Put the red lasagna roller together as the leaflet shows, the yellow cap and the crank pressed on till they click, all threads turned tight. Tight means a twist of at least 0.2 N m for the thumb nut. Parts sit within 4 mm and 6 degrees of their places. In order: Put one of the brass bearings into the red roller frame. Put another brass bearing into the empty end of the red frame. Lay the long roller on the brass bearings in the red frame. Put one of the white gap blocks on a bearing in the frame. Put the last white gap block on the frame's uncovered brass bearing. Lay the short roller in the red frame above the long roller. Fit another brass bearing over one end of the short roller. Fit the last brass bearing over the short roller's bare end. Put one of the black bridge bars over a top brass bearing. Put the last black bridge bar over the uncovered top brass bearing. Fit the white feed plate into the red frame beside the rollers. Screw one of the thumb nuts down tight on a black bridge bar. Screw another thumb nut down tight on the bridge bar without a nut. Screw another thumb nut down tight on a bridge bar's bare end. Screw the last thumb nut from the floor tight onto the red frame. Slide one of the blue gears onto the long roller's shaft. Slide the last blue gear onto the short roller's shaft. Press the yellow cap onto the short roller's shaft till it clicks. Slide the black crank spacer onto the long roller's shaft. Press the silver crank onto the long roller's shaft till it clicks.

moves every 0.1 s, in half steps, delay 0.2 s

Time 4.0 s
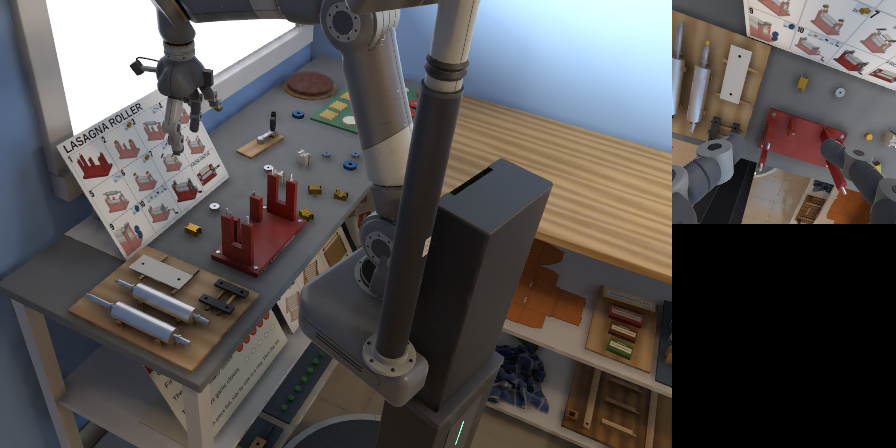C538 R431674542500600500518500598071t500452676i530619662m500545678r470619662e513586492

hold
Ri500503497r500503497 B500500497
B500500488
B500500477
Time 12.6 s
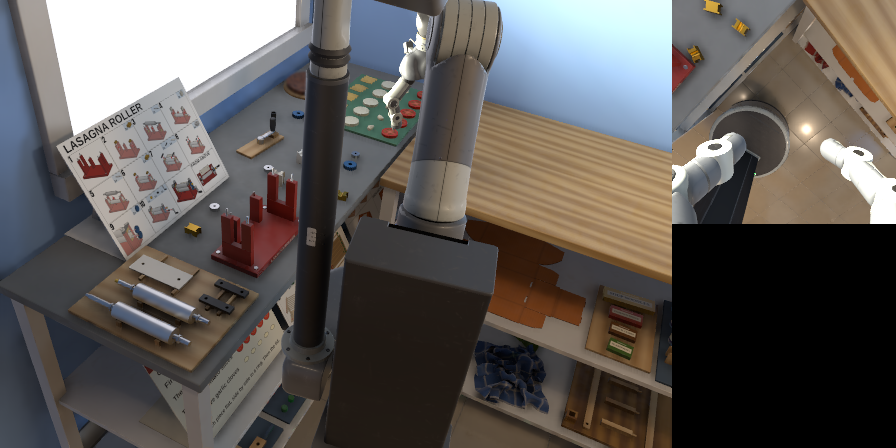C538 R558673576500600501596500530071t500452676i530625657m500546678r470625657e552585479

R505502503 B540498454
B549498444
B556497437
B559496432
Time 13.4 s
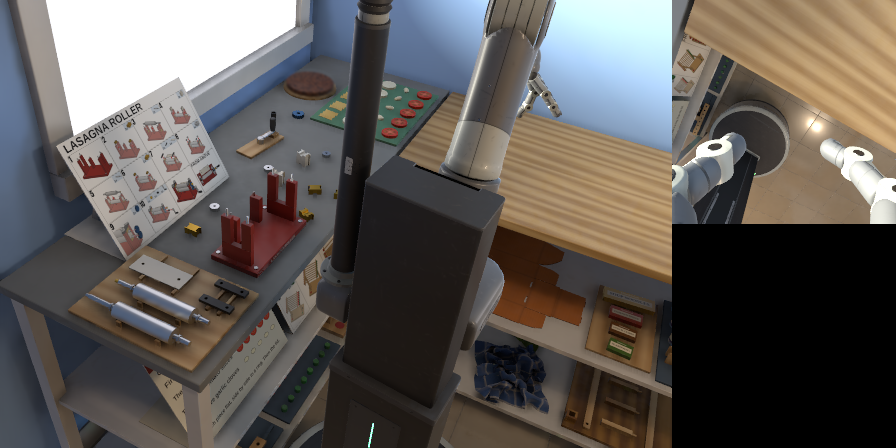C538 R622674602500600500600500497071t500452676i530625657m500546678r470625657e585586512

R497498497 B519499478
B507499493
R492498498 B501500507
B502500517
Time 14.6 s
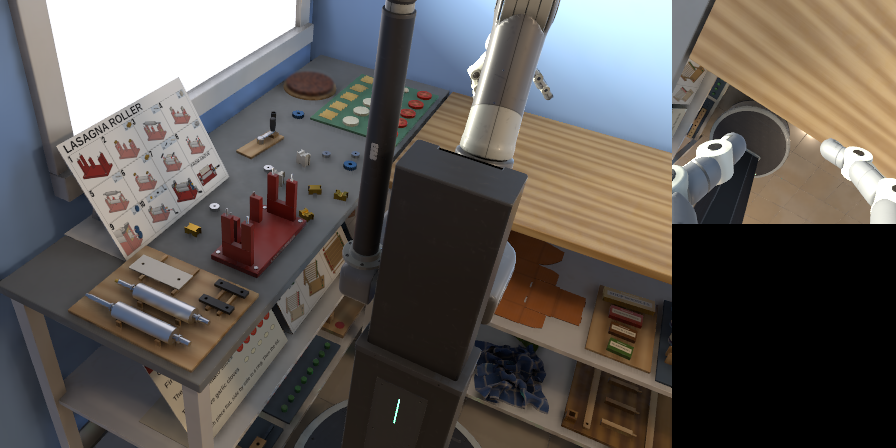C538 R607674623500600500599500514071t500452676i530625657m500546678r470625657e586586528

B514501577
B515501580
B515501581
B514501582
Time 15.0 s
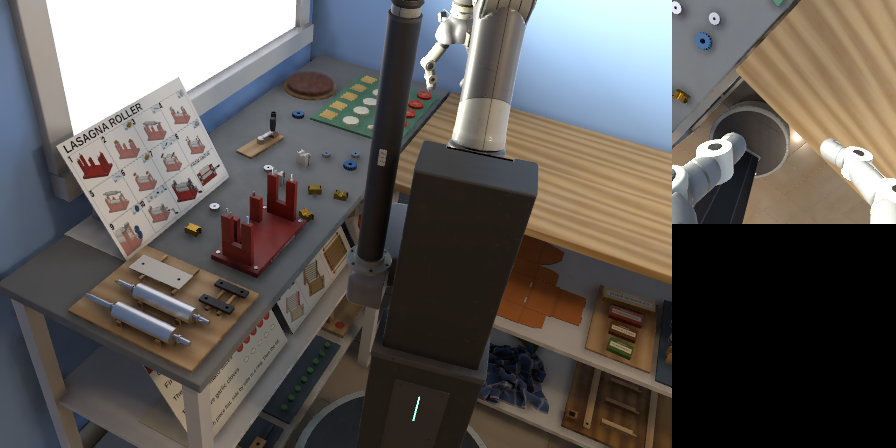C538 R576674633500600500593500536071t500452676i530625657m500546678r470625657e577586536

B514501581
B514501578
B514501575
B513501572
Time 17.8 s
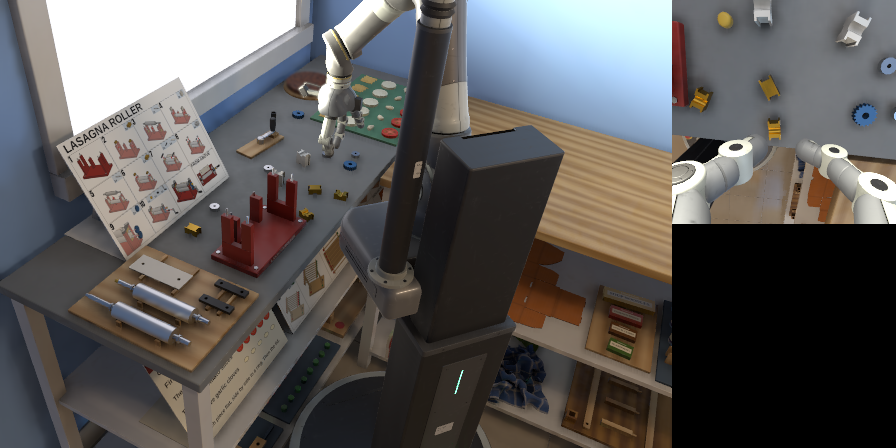C538 R516723606500600500533500594018t500476674i530622659m500517675r470622659e551584545

R525564479500492500500
R512544490i500501499r500501499
R503524497
hold
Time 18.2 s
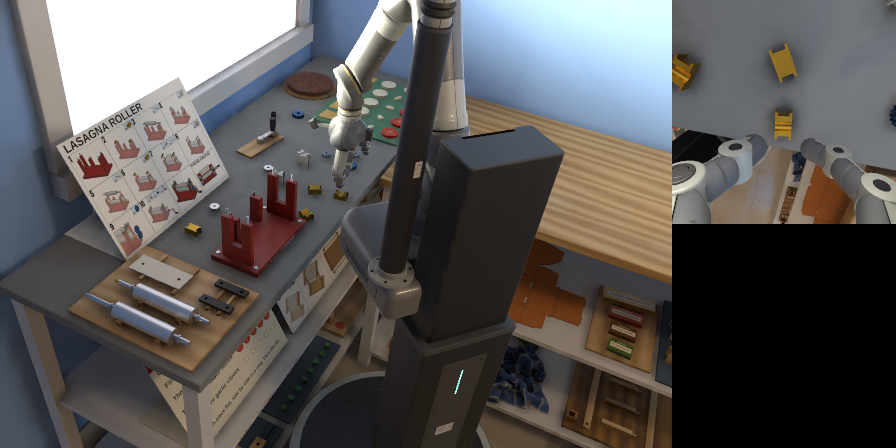C538 R520736602500600499528500596032t500471676i530624657m500527678r470624657e549587551

hold
hold
R506512501
R512526501500498500500
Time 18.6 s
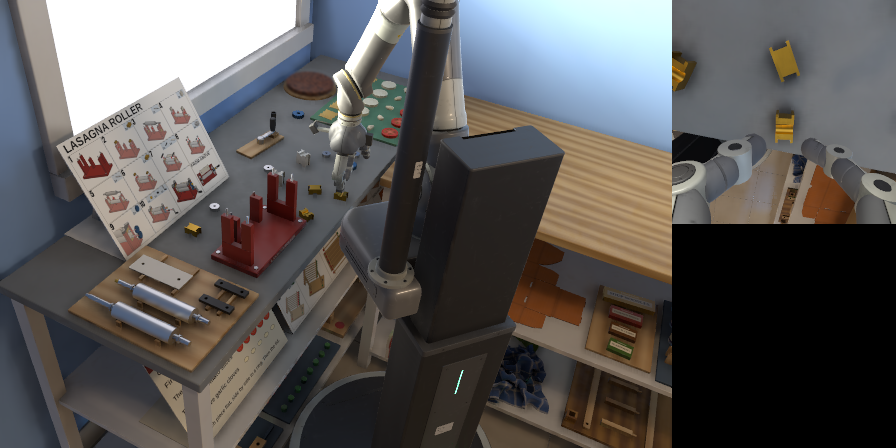C538 R520737602500600500529500596033t500471676i530625657m500527678r470625657e549587552

R510536500
R504540499
R500534498
R500524498
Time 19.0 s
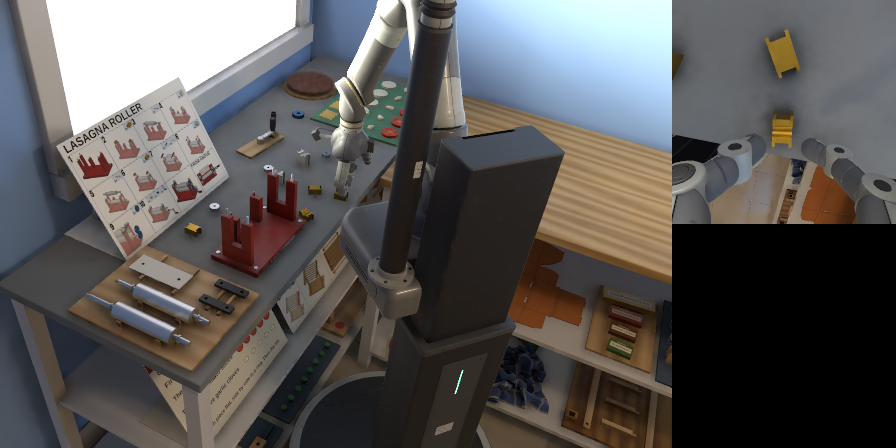C538 R522744602500600500528500596033t500471676i530625657m500527678r470625657e547590558

R500512500
hold
R498502500
hold
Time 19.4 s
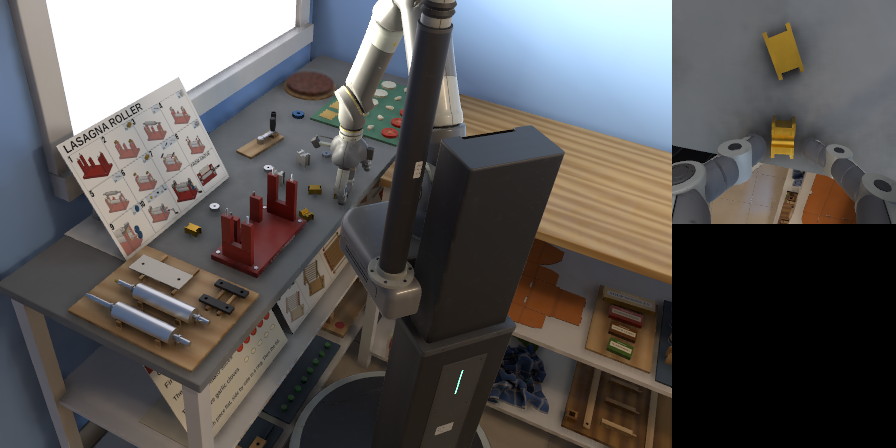C538 R522747602500600500528500596033t500471676i530625657m500527678r470625657e546592560

Rt500504500m500496500
Rt500505500m500495500
R498502500
Rt500505500m500495500
Rt500505500m500495500
Rt500505500m500495500
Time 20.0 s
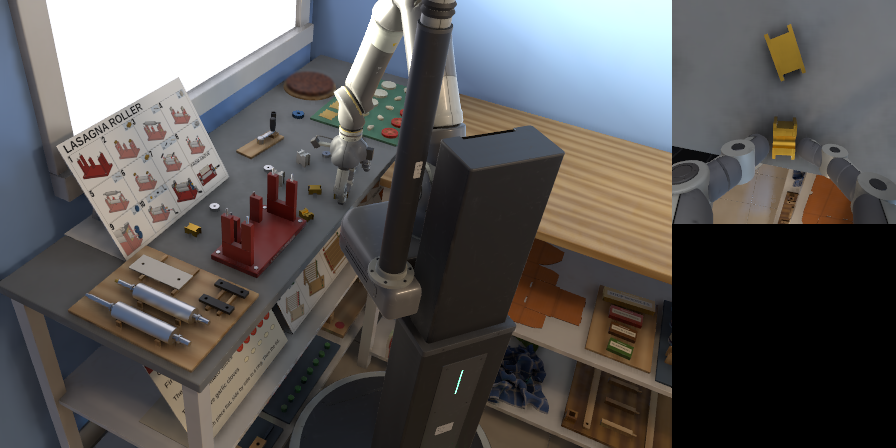C538 R522747602500600499528501596024t500474676i530625657m500522678r470625657e546592560

Rt500505500m500495500
Rt500502500m500499500
Rt500508497i500497503m500487495r500497503
Rt500517493i500493506m500475488r500493506
Rt500524489i500493506m500466482r500493506
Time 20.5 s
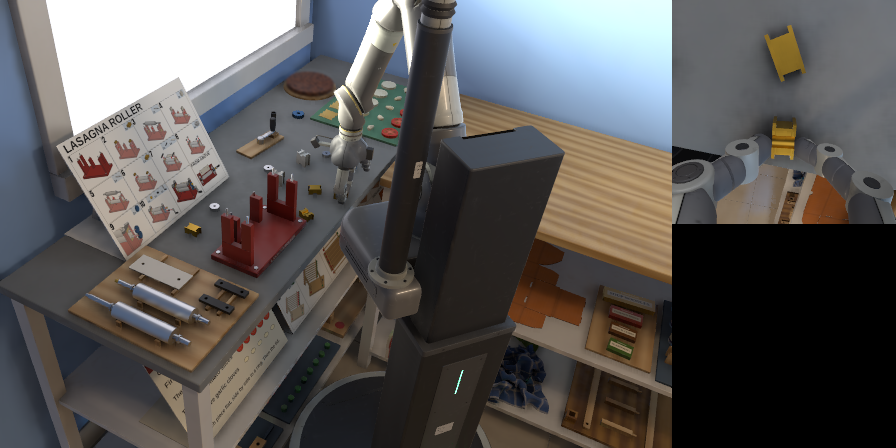C538 R522747602500600499528501596017t500477676i530624657m500518678r470624657e546592560

Ri500492506r500492506
Ri500492506m500467483r500492506
Ri500492506r500492506
R500498500i500492505r500492505
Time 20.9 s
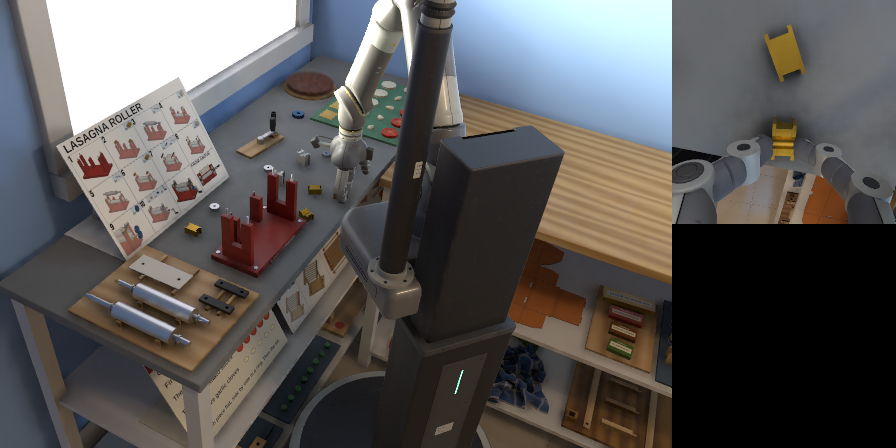C538 R522747602500600499528501596014t500479675i530616664m500517677r470616664e546592560

R500482500i500492505r500492505
R497464497i500492505r500492505
R484448486502502500500t500522491i500492505r500492505
R470436477502504500500
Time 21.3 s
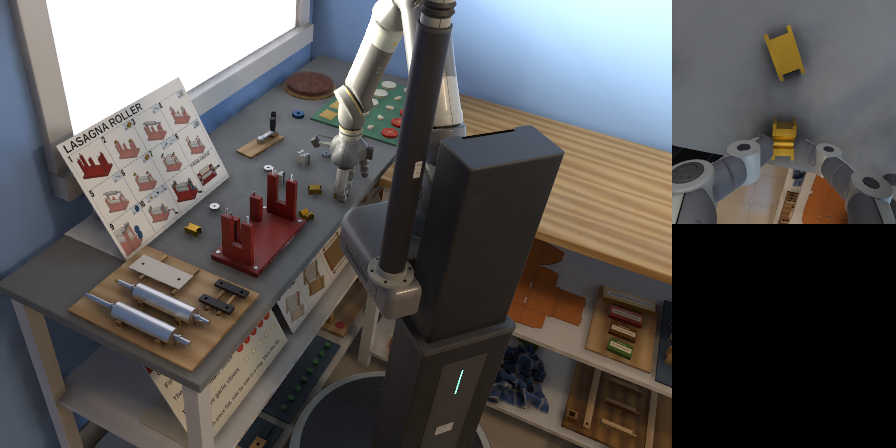C538 R522744602500600500528500596014t500479675i530606671m500517677r470606671e547590557

R458420468500506498500
R449408462500508498500
R443402459500508500500
R444402457500506500500
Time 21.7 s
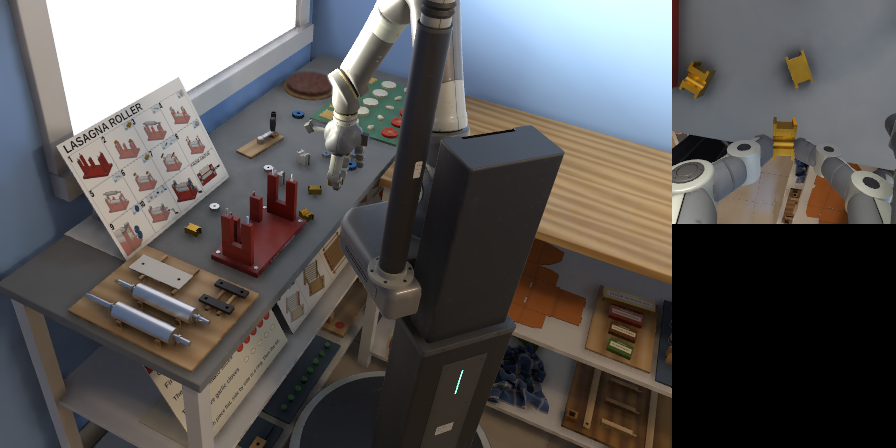C538 R513726595500600502532498595014t500479675i530599675m500517677r470599675e551583540

R444402457498508500500
R440406456498508500500
R425438447500508498500
R415478437500508498500
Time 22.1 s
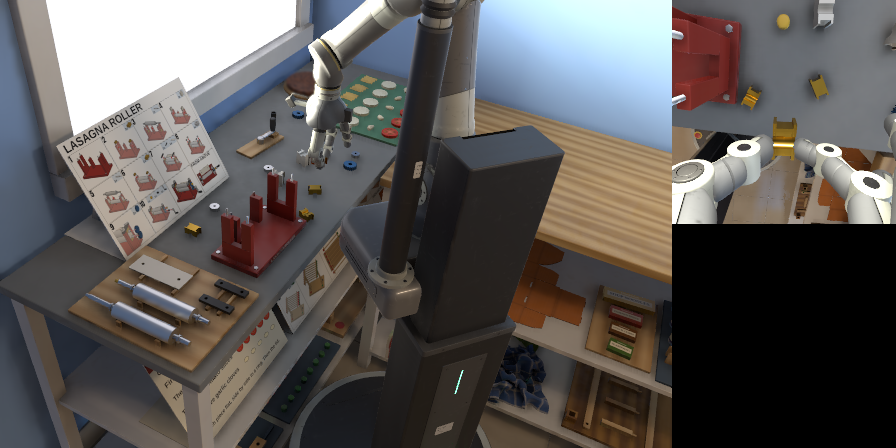C538 R502707587500600502537498593014t500479675i530599675m500517677r470599675e557580525

R424520445498506500500
R443546459498506500500
R470552477
R488544489500500502500
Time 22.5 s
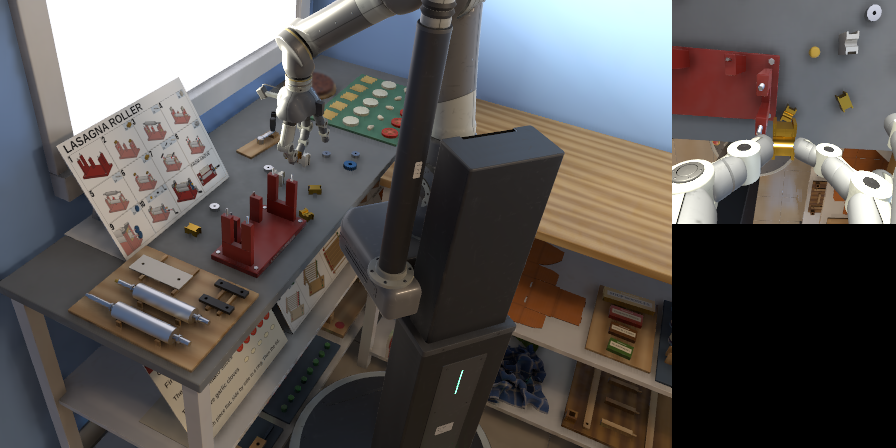C538 R486705574502600503542497591014t500479675i530599675m500517677r470599675e551581528

R498524498
hold
hold
hold
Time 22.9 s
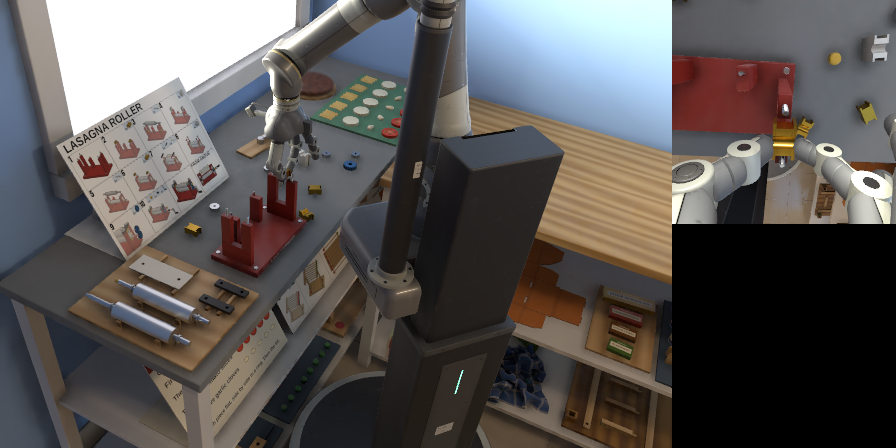C538 R483712572502600503543497590014t500479675i530599675m500517677r470599675e548582531

R502502498502500502500
R502504498503500505500
R502504498
R500504500
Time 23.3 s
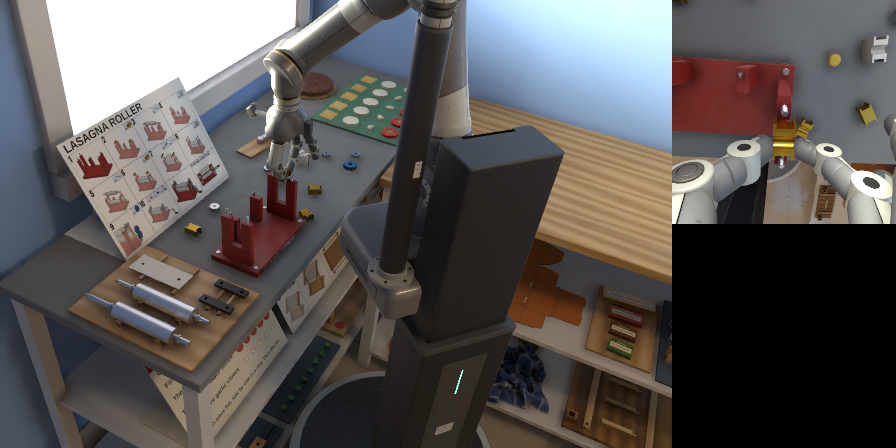C538 R483713572500600503543497590014t500479675i530599675m500517677r470599675e549582530

R500506502
R500506500
R500506498
R500506500
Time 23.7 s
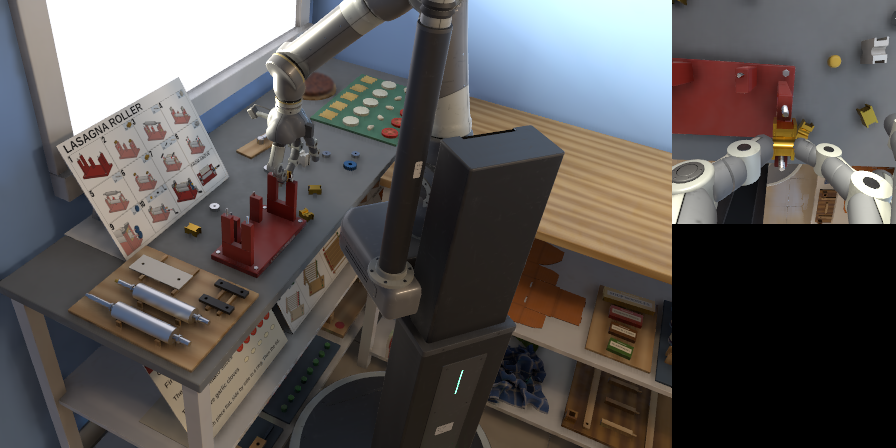C538 R483714572500600504543497590014t500479675i530599675m500517677r470599675e549582530

hold
hold
hold
R500512500
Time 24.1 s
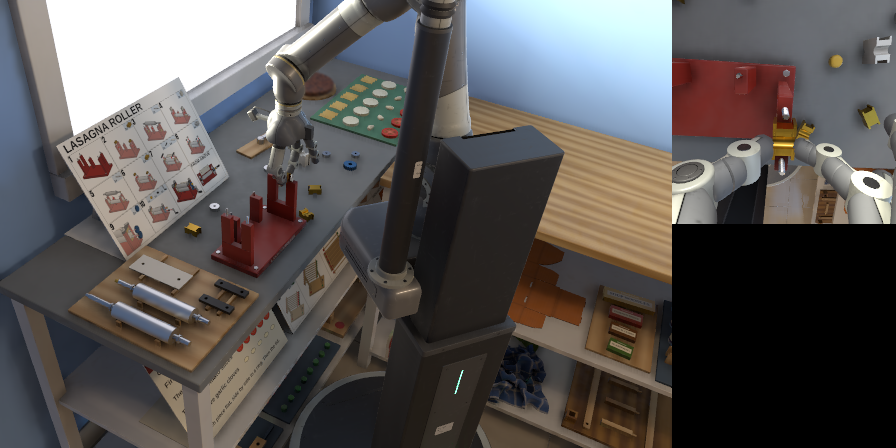C538 R483715572500600504543497590014t500479675i530599675m500517677r470599675e548582531

R500528500
R500542500
R502550498
R502550500
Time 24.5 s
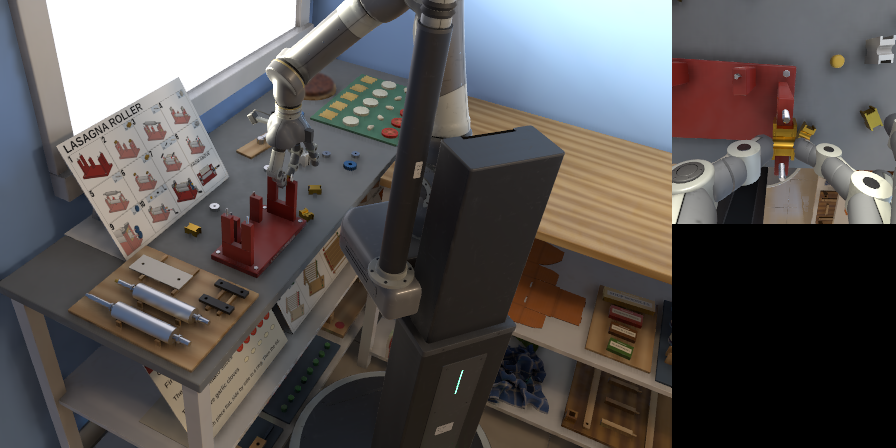C538 R483719572500600504543497590014t500479675i530599675m500517677r470599675e545583534

R500546500
R500534500
R500524500
hold
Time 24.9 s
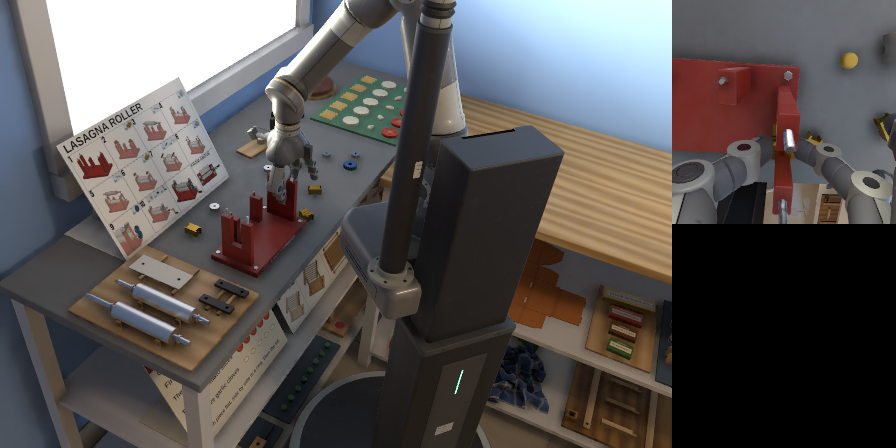C538 R483730572500600504543497590014t500479675i530599675m500517677r470599675e539586540

R502502498
hold
hold
R500500500t500516494m500473488
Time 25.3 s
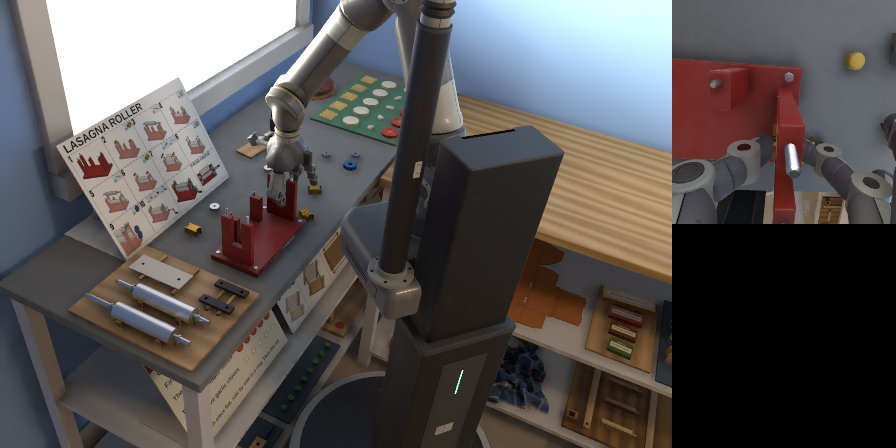C538 R483732572499600504543497590014t500479675i530599675m500517677r470599675e538586541

Rt500506498m500490497
Rt500499500m500501500
Rt500498500m500502500
Rt500497500m500503500
Rt500496500m500503500
Rt500487500i500512493m500513500r500512493
Ri500515491m500513500r500515491
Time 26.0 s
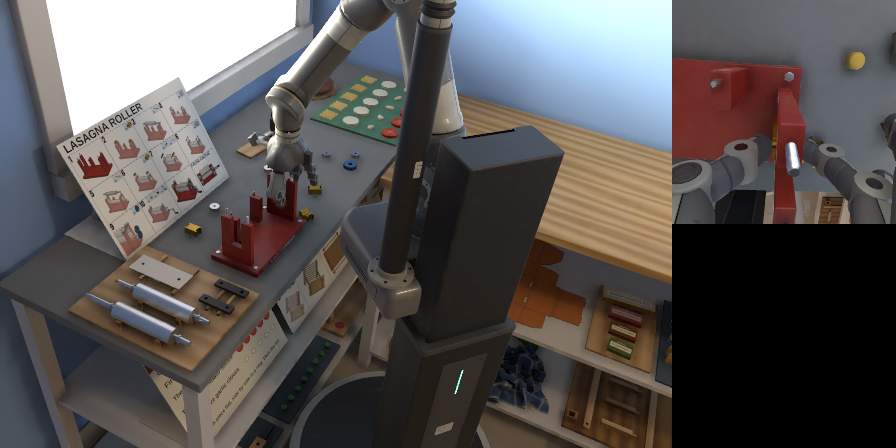C538 R483732572499600504543497590023t500475675i530600675m500522678r470600675e538586541

Ri500514491r500514491
Rt500496500i500510492r500510492
Ri500507494r500507494
Ri500509492r500509492
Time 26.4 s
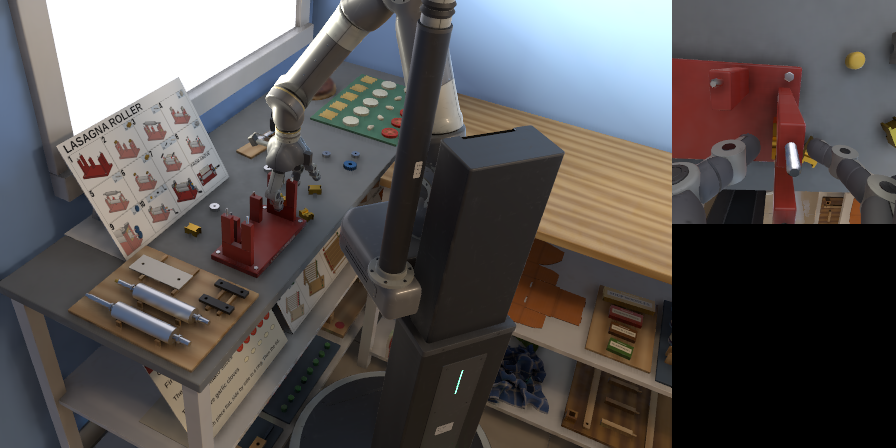C538 R483732572499600504543497590046t500464676i530616664m500533678r470616664e538586541

Ri500507494r500507494
Ri500505496r500505496
hold
hold
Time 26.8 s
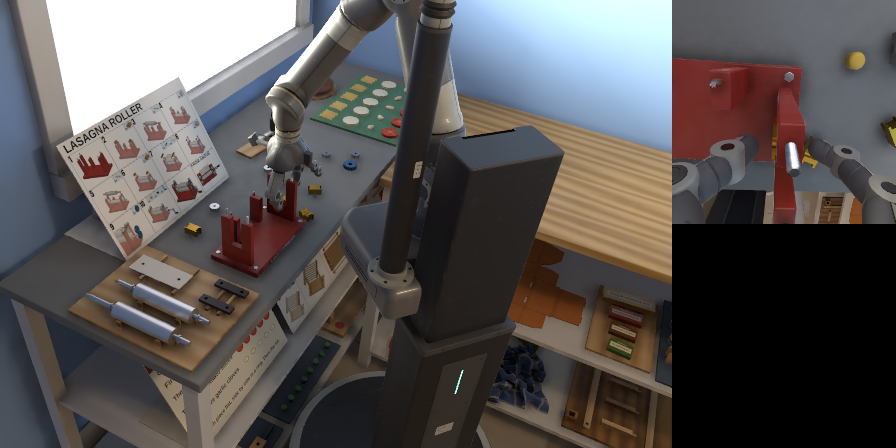C538 R483732572499600504543497590046t500464676i530625657m500534678r470625657e538586541

R500496500
R500478500
R500456500
R502436500
R502422500
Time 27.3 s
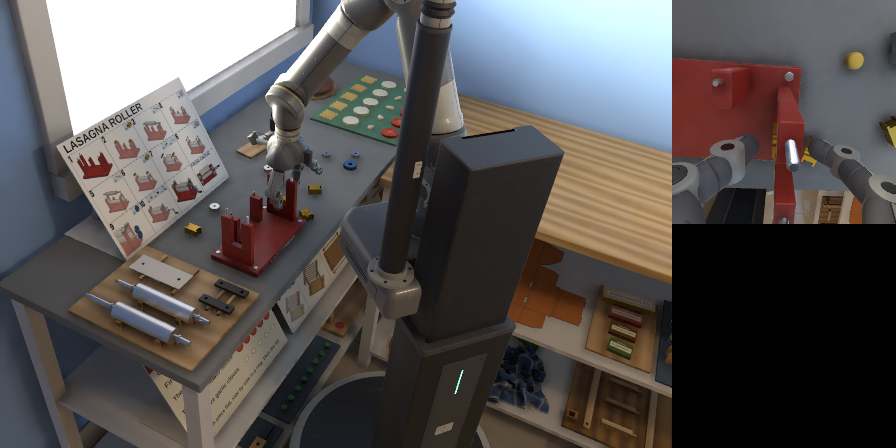C538 R483729572499600504543497590046t500464676i530625657m500534678r470625657e541584538

R504418501498502500500
R509422504498508500500
R524438511495532503500
R539454519490558506500
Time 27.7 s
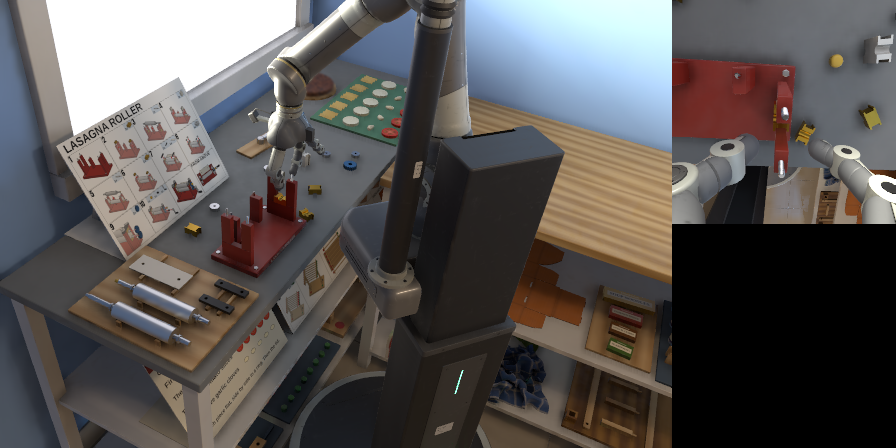C538 R484712572499600504545497589046t500464676i530625657m500534678r470625657e552581528

R556470524488578508500
R562486526487588505500
R543524517483590503500
R516562510480590500500
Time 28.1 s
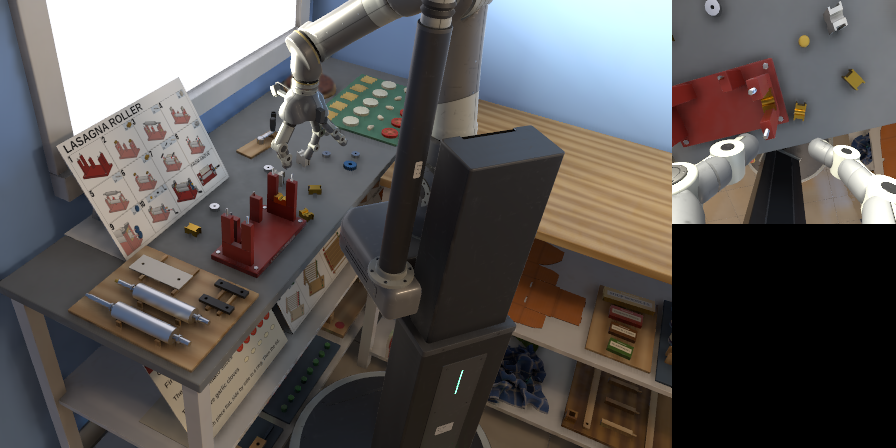C538 R493703576494600499581505558046t500464676i530625657m500534678r470625657e559580521

R503584505478590497500
R502586502480590498500
R502584500482588498500
R502582500482586498500
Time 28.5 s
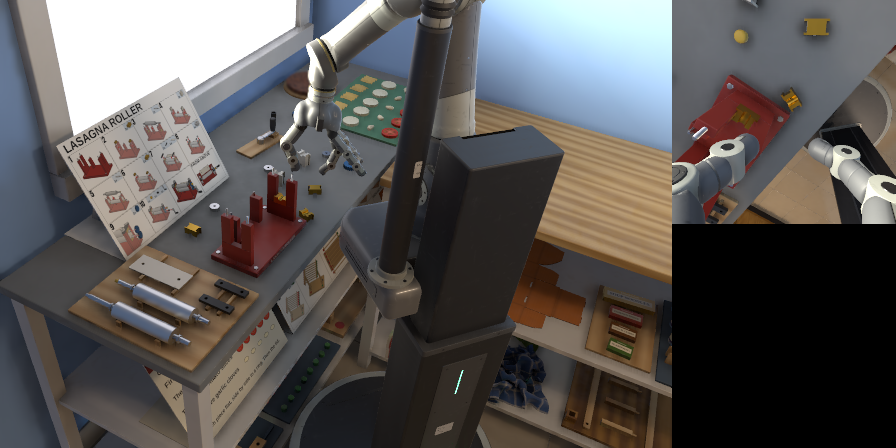C538 R497717578490599488599509490046t500464676i530625657m500534678r470625657e552582534

R502572502484574499500
R502560500488560499500
R502548498494536501500
R502538500498514500500e490514535
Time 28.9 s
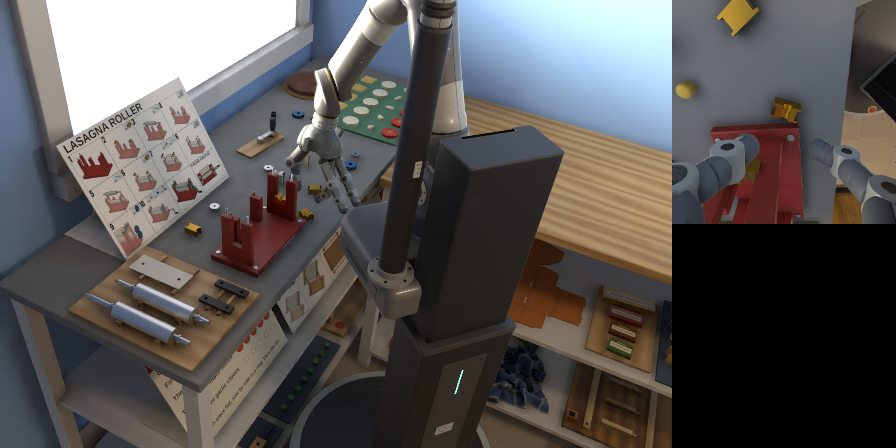C538 R497734578483597482575501434046t500464676i530625657m500534678r470625657e544586547

R500522500500504500500
hold
hold
hold
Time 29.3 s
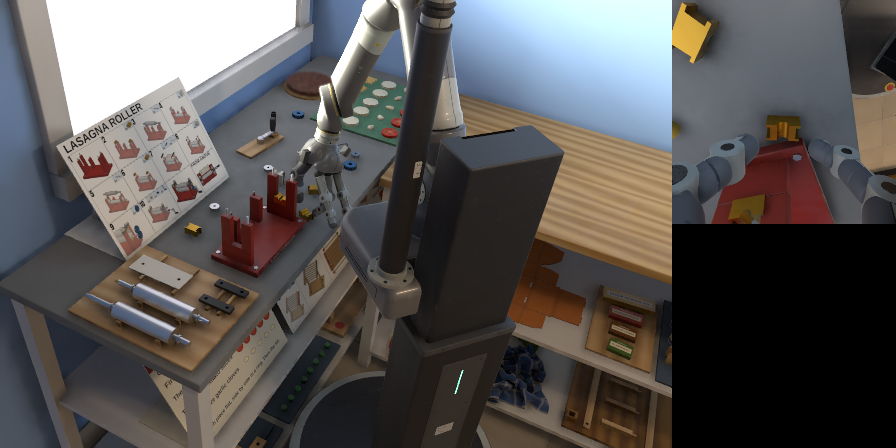C538 R498741578481597482566499425046t500464676i530625657m500534678r470625657e543588552

R500514500
R500528500
R500530502
R500524502
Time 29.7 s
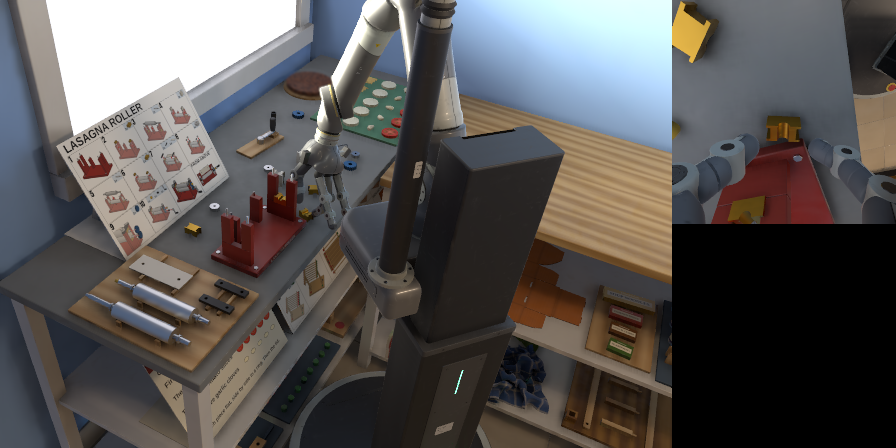C538 R498744578481597482566500425046t500464676i530625657m500534678r470625657e542590554

R500512500502500500500
hold
hold
Rt500503500m500496500
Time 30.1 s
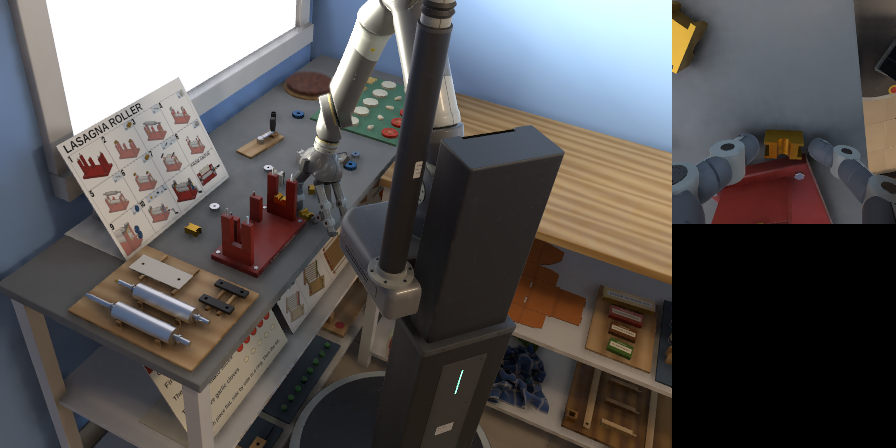C538 R497747578481597483567500425046t500464675i530625657m500534678r470625657e540591557

Rt500504500m500495500
hold
Rt500504500m500495500
Rt500504500m500495500
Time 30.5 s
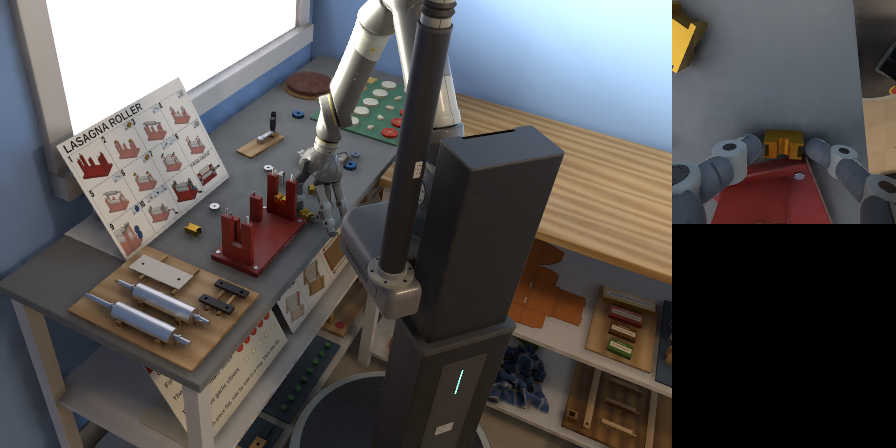C538 R497747578481597483567500425038t500468675i530625657m500529678r470625657e540591557

Rt500504500m500495500
Rt500504500m500495500
Rt500504500m500495500
Rt500504500m500499500
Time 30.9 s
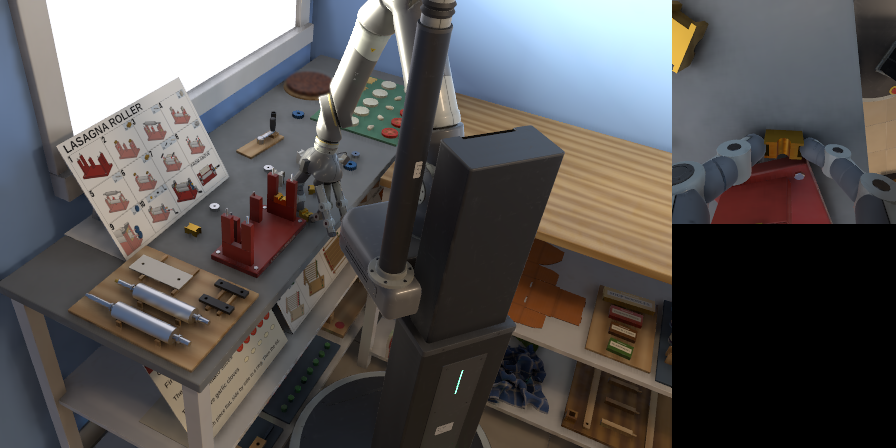C538 R497747578481597483567500425030t500471675i530625657m500524678r470625657e540591557

Rt500502500m500496499
Rt500507498i500497503m500487496r500497503
Rt500512496i500493506m500479492r500493506
Rt500513495i500492507m500479491r500492507
Rt500510497i500492506m500486495r500492506
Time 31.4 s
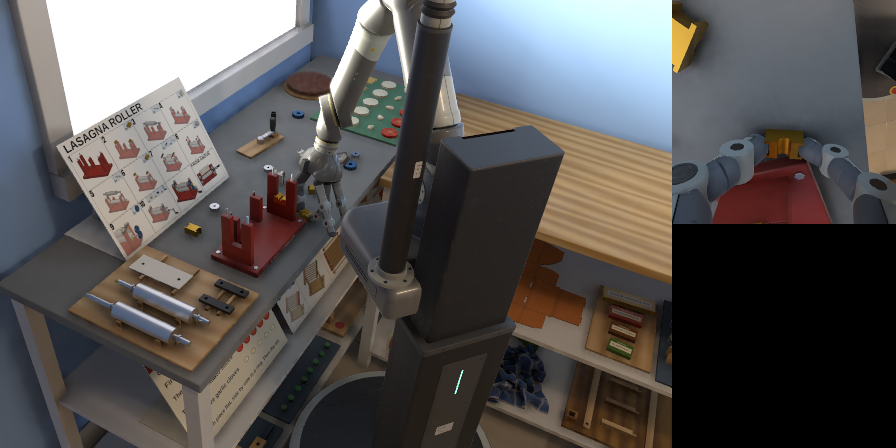C538 R497747578481597483567500425025t500473676i530622659m500521678r470622660e540591557

Rt500506499i500492506m500492498r500492506
Ri500492506r500492506
Ri500492505r500492505
R500498500t500506498i500493504r500493504
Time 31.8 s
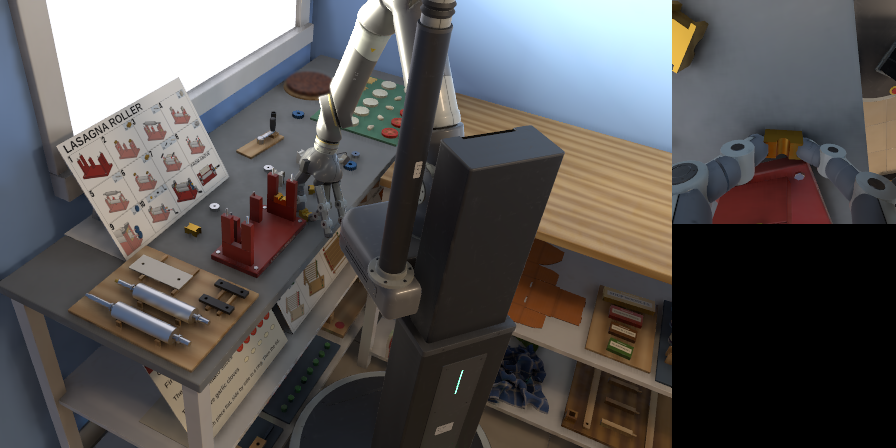C538 R498747578481597483567500425024t500473675i530613666m500521678r470613667e540591557

R502484500
R507470508500502500500i500494503r500494503
R523474527500510500500i500493503r500493503
R537488545500518500500t500507498i500493503m500489496r500494503
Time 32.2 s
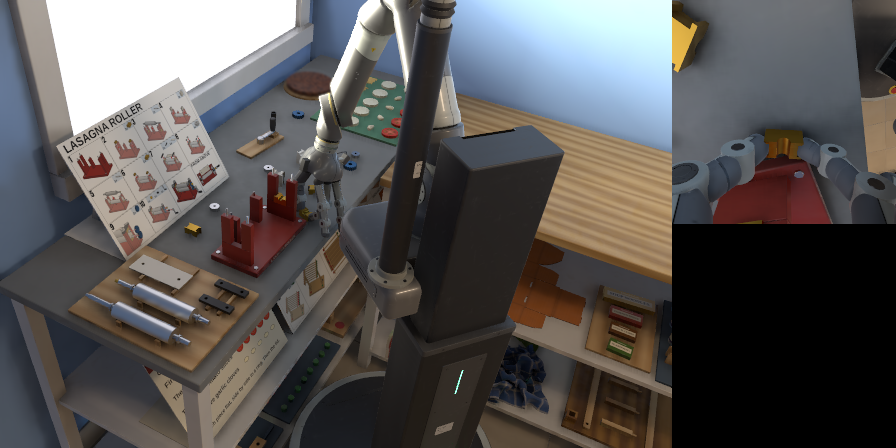C538 R498743579481597483566500425024t500474676i530604672m500522678r470604672e542590554

R535502544500518500500t500508497i500494503m500487495r500494503
R524510530500514500500t500510497i500496502m500485495
R511518515t500511497m500483494
R503520505t500512496m500481493r500498501
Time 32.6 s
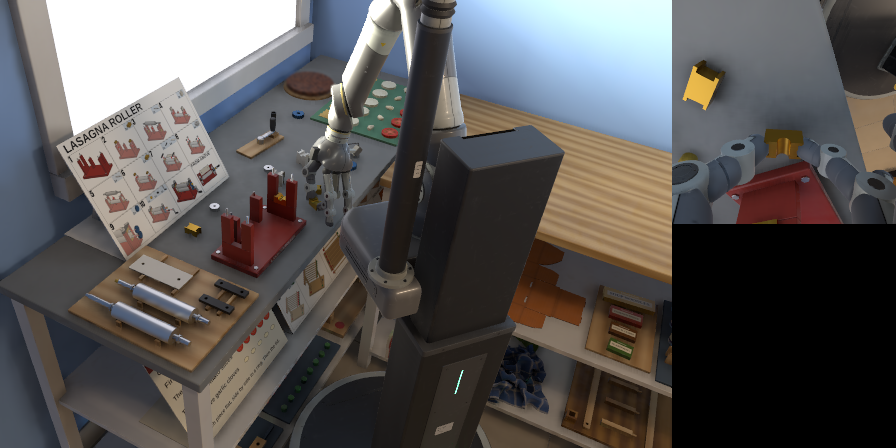C538 R505743587479597486557500418024t500474675i530597675m500521678r470597675e545590556

R502512502t500514495m500479491
Rm500479492
R500500498
hold
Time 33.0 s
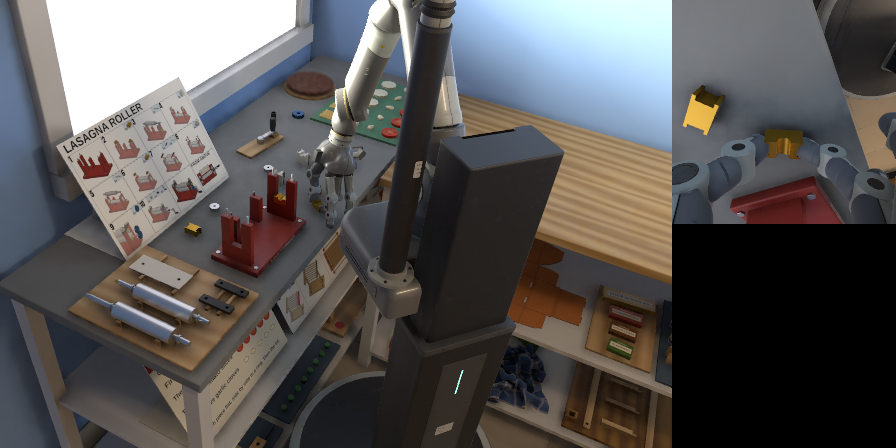C538 R506746588479597486556500417023t500474675i530595676m500521678r470595676e544591559

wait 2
Rt500507498m500489496
Rt500499500m500499500
Rt500498500m500501500
Rt500497500m500502500
Rt500497500m500503500
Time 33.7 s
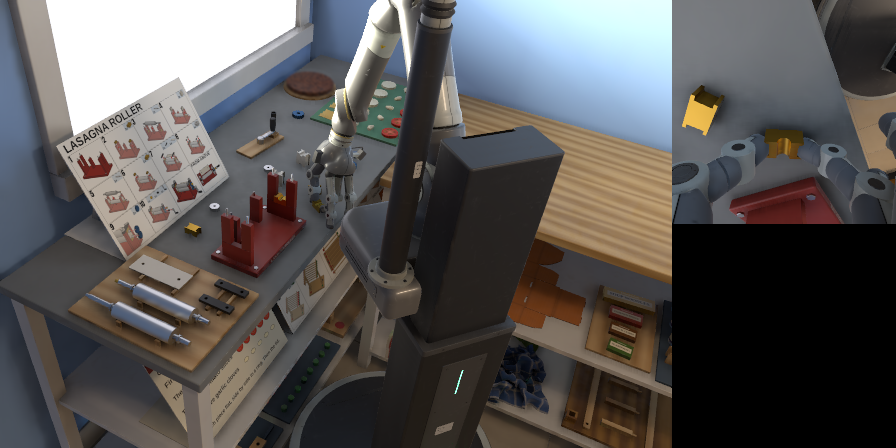C538 R505746588479597486556500417025t500473676i530595676m500522678r470595676e544591559

Rt500492500i500508496m500509500r500508496
Rt500491500i500518490m500512500r500517491
Rt500495500i500520488m500508500r500523486
Rt500498500i500518488r500519487
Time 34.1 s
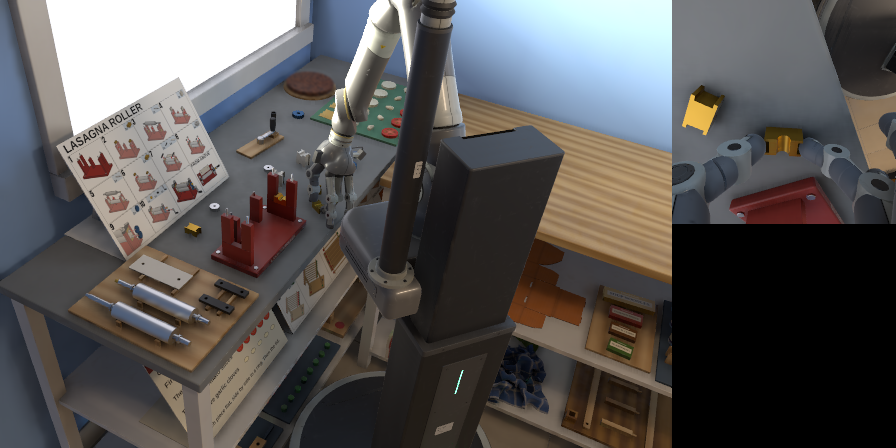C538 R506746588479597486556500417037t500468676i530599674m500528678r470599675e544591559

Ri500513490r500510492
Rr500507494
Ri500505496
hold
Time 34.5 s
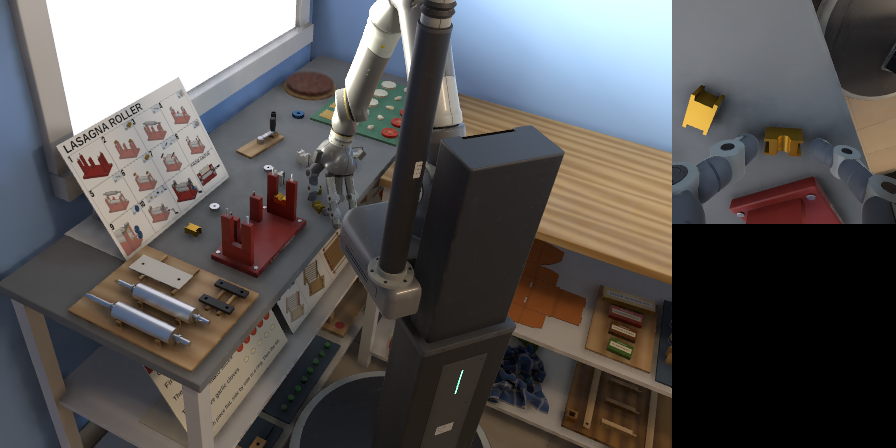C538 R506746588479597486556500417047t500464676i530621660m500534678r470620661e544591559

Ri500501499r500501499
R500488500
R500470500r500501499
R500464498502488500500i500503497
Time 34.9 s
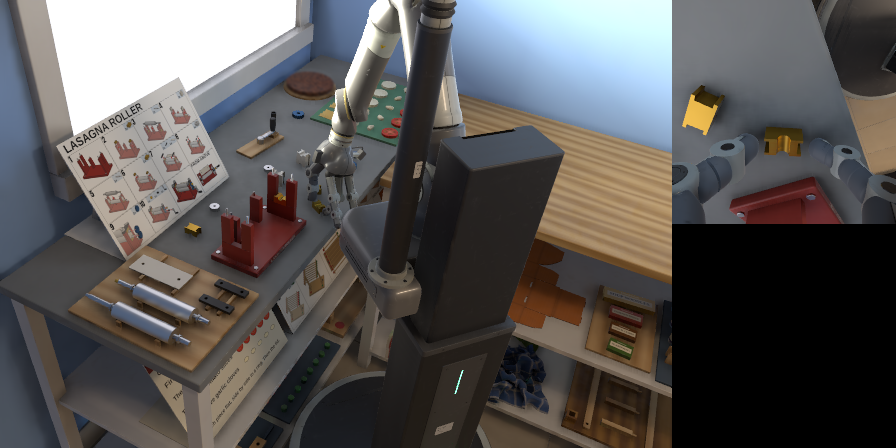C538 R506746588479597486556500417047t500464676i530624658m500534678r470624658e544591558

R500472498508466500500i500505496
R498476498515444497500
R499476496519426498500i500502498
R501478494521416498500
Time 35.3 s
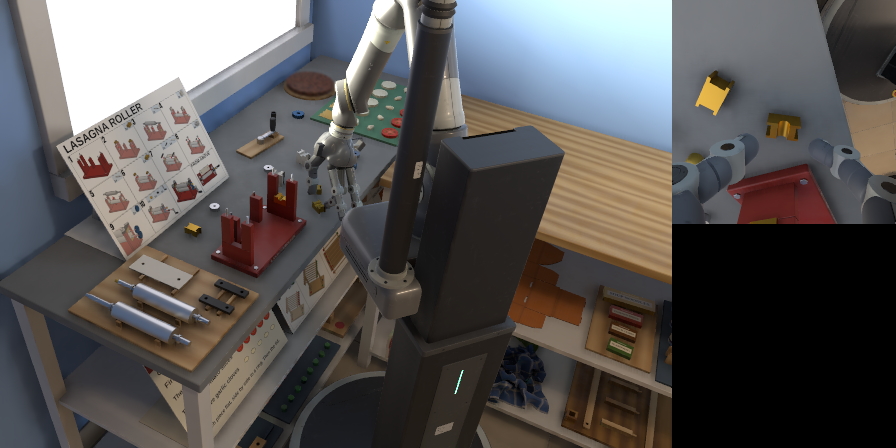C538 R506739588481597487570504428047t500464676i530624658m500534678r470625657e546587551

R503484495519414496500
R501498494518412494500
R499514496514412493500
R498522498512418492500
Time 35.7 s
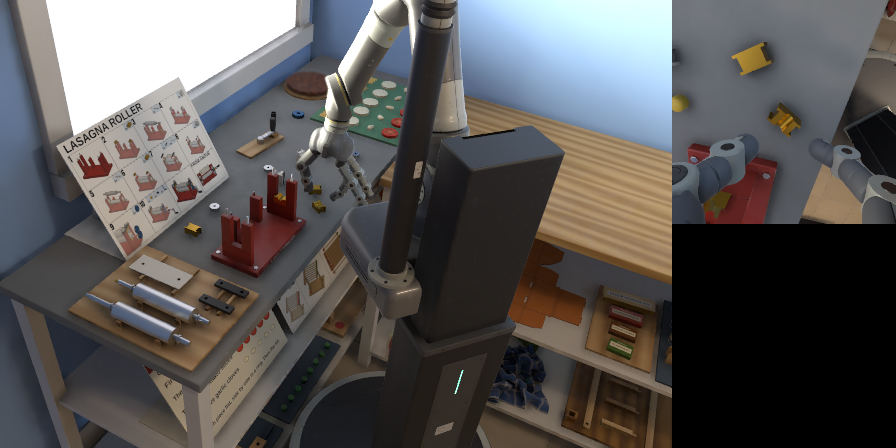C538 R506735587490599493599509486047t500464676i530624657m500534678r470625657e547585546

R498520500510430492500e488508516
R498516498508448493500
R500514498505466497500
R500510498502482498500
